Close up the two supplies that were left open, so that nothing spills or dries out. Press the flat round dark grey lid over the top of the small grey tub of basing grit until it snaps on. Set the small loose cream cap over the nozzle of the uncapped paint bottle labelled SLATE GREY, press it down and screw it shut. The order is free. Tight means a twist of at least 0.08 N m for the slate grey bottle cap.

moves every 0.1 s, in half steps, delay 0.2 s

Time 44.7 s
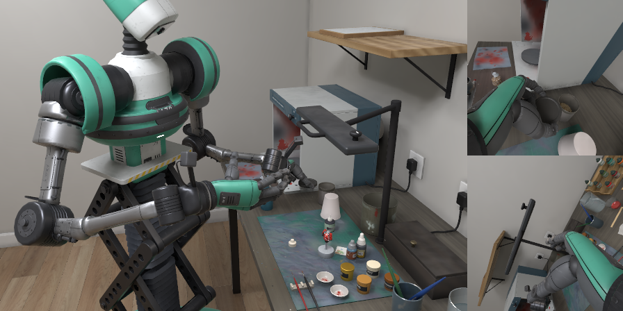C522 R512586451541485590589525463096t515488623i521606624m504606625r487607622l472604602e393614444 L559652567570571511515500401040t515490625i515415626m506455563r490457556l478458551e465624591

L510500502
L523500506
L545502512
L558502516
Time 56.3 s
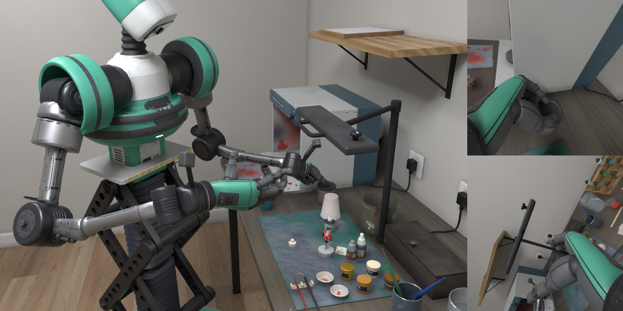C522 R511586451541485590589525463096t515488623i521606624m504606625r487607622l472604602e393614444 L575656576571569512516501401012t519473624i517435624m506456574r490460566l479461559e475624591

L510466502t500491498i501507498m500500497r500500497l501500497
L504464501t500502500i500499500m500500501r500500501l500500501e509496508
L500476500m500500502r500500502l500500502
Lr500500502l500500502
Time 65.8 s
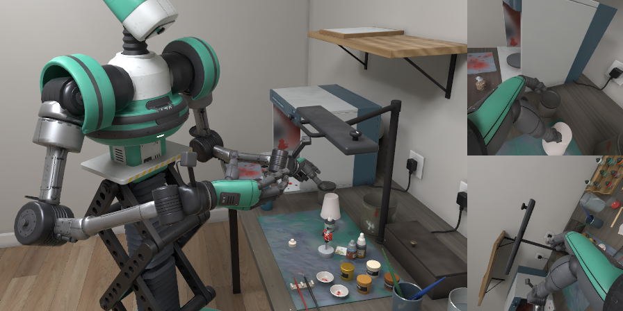C522 R512586451541485590589525463096t515488623i521606624m504606625r487607622l472604602e393614444 L564647555573569505500507400087t515504625i523403626m506401626r490460566l479461559e471625586

L448518402510532550500t500496500i500504500m500505500e513506447
L450524402511532557500t500496500i500504500m500505500e521504439
L452526401510532559500t500496500i500504500m500505500e524500431
L454528403509532556500t500496500i500504500m500505500e519496424
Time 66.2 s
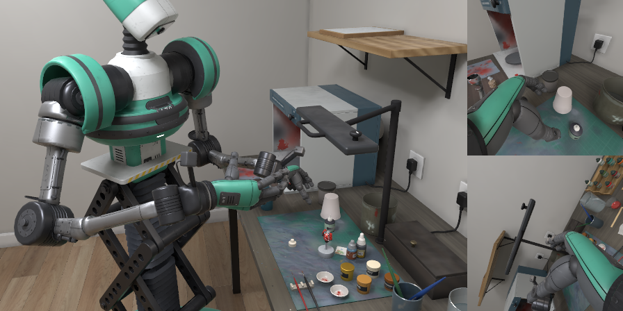C522 R512586451541485590589525463096t515488623i521606624m504606625r487607622l472604602e393614444 L552650535550587498477511403077t515499625i523408626m506406626r490460566l479461559e473626576

L457528409509530554500t500496500i500504500m500505500e504494417
L464530427507524544500t500496500i500504500m500505500e493492424
L473526445504518533500t500496500i500504500m500505500e492490440
L483520467503510519500t500496500i500504500m500505500e499492469
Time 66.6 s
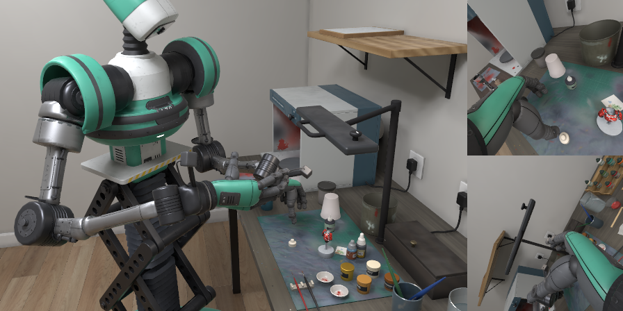C522 R512586451542485590589525463096t515488623i521606624m504606625r487607622l472604602e393614444 L541657516512599499454504411067t515494625i523413626m506412626r490460566l479461559e474625560

L491514484500506510500t500496500i500504500m500505500e504496489
L496508497i500504500
L500504502500500500500t500496500
Lm500502500
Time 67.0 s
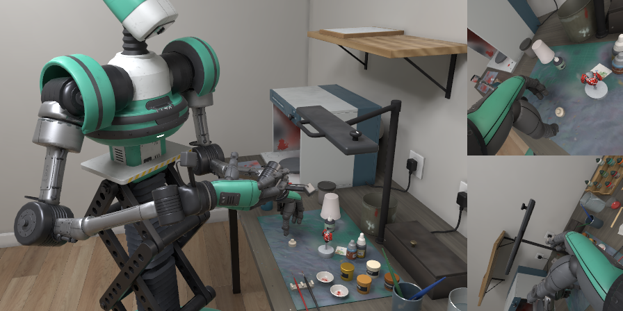C522 R512586451542485590589525463096t515488623i521606624m504606625r487607622l472604602e393613444 L538661510499600500448500414057t515490625i523418626m506418626r490460566l479461559e474624556

Lt500499500m500501500
Lt500497500i500502500m500502500
L502506500t500499500i501500500m500499500
L504514501m500499500e513502508
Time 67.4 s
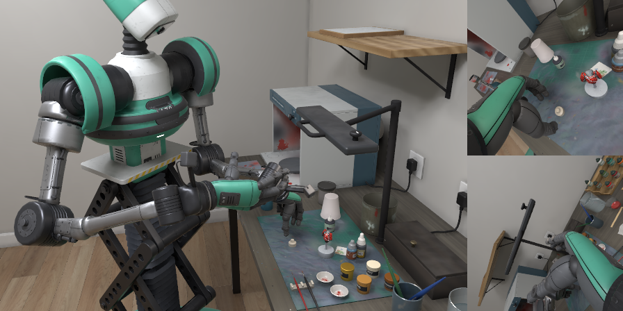C522 R512586451542485590589525463096t515488623i521606624m504606625r487607622l472604602e393613444 L538661510500600500449500414052t515487625i523420626m506421626r490460566l479461559e474624556

L504526501t500501500e522502516
L506536501e525502519
L504542501e521500518
L502540500e512500510
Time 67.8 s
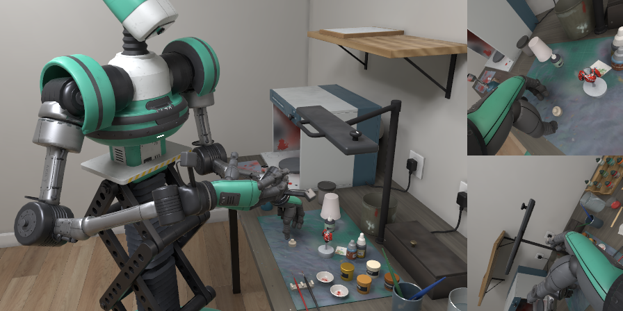C522 R512586451542485590589525463096t515488623i521606624m504606625r487607622l472604602e393614444 L539666511500600500449500414052t515486625i524420626m506420626r490460566l479461559e477624558

L500530500
L500522500
L500514500
L500508500
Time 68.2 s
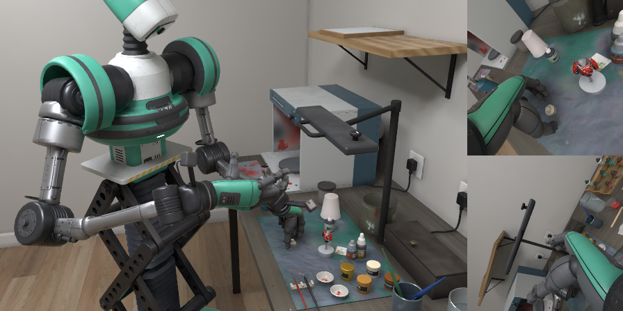C522 R512586451542485590589525463096t515488623i521606624m504606625r487607622l472604602e393614444 L539673511500600500449500414052t515487625i524420626m506420626r490460566l479461559e479624559

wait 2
L500504500
L500506500
hold
Li499500500
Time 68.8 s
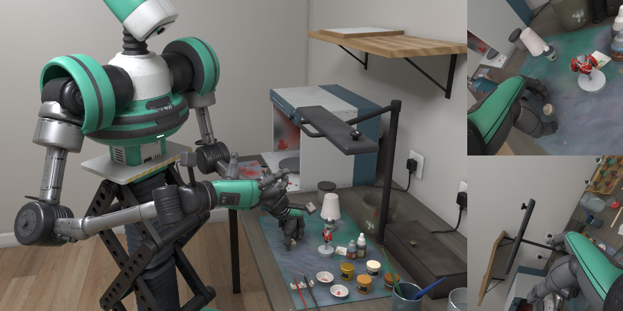C522 R512586451541485590589525463096t515488623i521606624m504606625r487607622l472604602e393614444 L539674511500600500449501414052t515487625i524420626m506420625r490460566l479461559e479624559

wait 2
L500502502
L500500502t500497500i500503500m500502501
L500500502t500495500i500505500m500505500
Li500505500m500505500
Lt500495500i500505500m500505500
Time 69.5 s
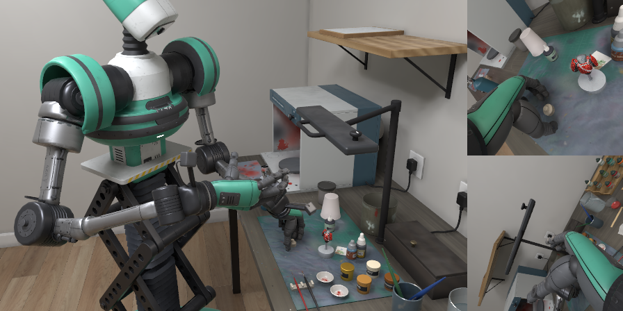C522 R512586451542485590589525463096t515488623i521606624m504606625r487607622l472604602e393614444 L539674511500600501449501414050t515486625i523421626m506421625r490460566l479461559e479624559

Lt500496500i500505500m500505500
Lt500496500i500505500m500505500
Lt500496500i500506500m500505500
Lt500495500i500506500m500505500
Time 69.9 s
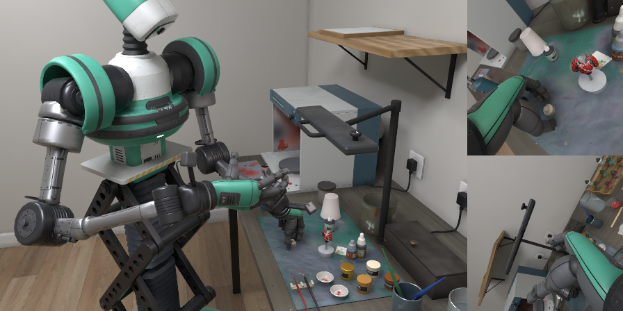C522 R512586451541485590589525463096t515488623i521606624m504606625r487607622l472604602e393614444 L539674511500600500449500414038t515480625i523428626m506427625r490460566l479461559e479624559

Lt500495500i500506500m500505500
Lt500495500i500506500m500505500
Lt500495500i500506500m500505500
Lt500495500i500507500m500505500
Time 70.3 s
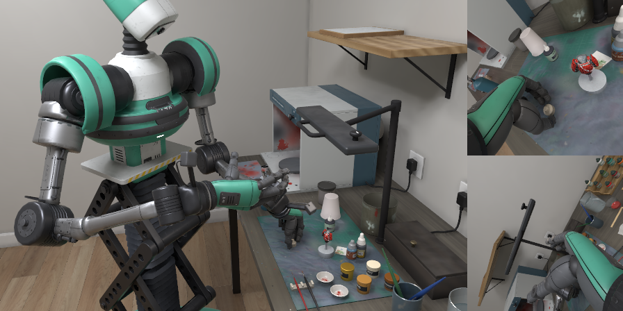C522 R512586451541485590589525463096t515488623i521606624m504606625r487607622l472604602e393614444 L539674511500600500449500414027t515475625i524433626m506433625r490460566l479461559e479624559

Lt500495500i500507500m500505500
Lt500499499i500507499m500505500
Lt500494498i499505498m500502499
Lt501482495i498508497m500506497r500500498l500499498
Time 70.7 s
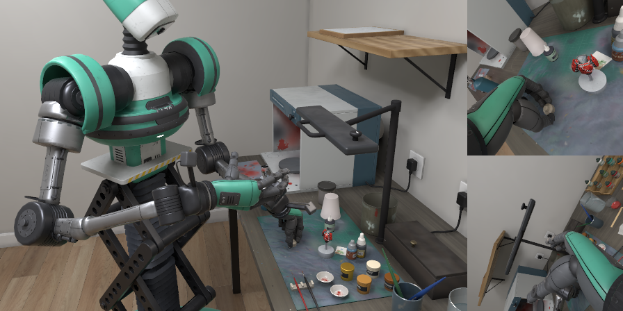C522 R512586451541485590589525463096t515488623i521606624m504606625r487607622l472604602e393614444 L539674511500600500449500414018t515471625i524439627m506438626r490460566l479461559e479624559

Lt503471490i498511496m499510495r500500497l501500497
Lt504469488i498514494m499512494l501499497
Li497515494m499513494r500500497l501499497
L500496502r500500497
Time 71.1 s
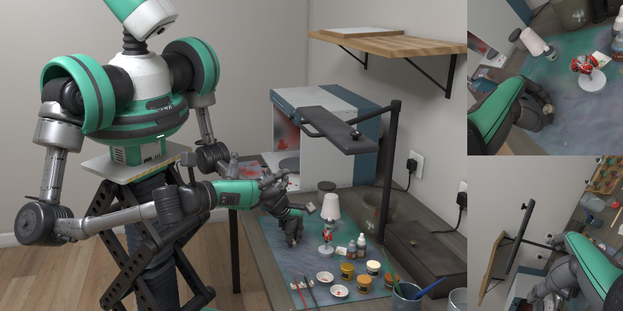C522 R512586451542485590589525463096t515488623i521606624m504606625r487607622l472604602e393614444 L539674511500600500449500414015t515469624i524440626m506439625r490460564l479461557e479624559

L500490502r500500497l500500498
L500476502r500500497l500500498
L504460503
L513448508t503472489i498516494r500499497l500499498
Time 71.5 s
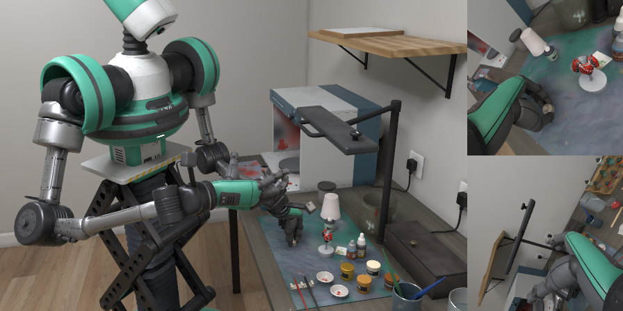C522 R512586451541485590589525463096t515488623i521606624m504606625r487607622l472604602e393614444 L539673511500600500449500414014t515468624i523440626m505439625r490460561l479460554e479624560

L528446517e508498499
L553456533e516498503
L575470547r499499498l500499499e531496511
L593484561e547494522
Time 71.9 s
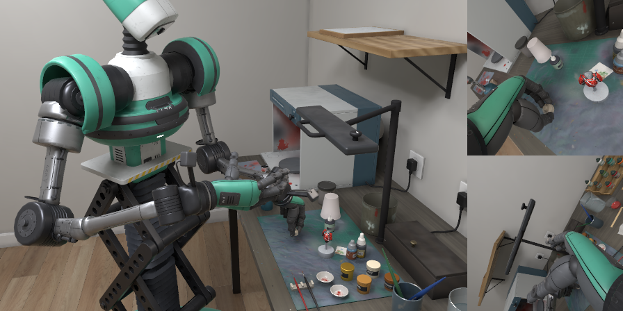C522 R512586451541485590589525463096t515488623i521606624m504606625r487607622l472604602e393614444 L543663513500600500449500414014t515468624i524440626m505439625r491459558l479459552e481624560

L599490563
L593494559m500514494r500498499
L579494548
L555496536
